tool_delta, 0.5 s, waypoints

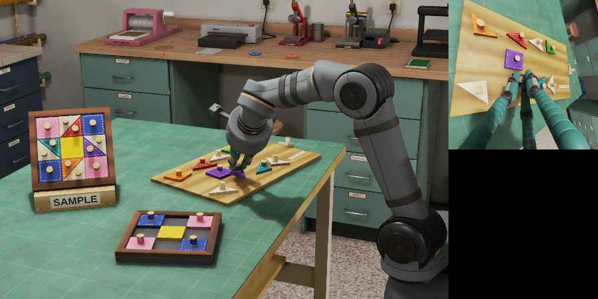R 23 585 1528, -14 72 68, -15 -69 71, 17. Camera 641, -1 34 94, 100 2 0

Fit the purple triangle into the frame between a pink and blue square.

R522496463500522478484
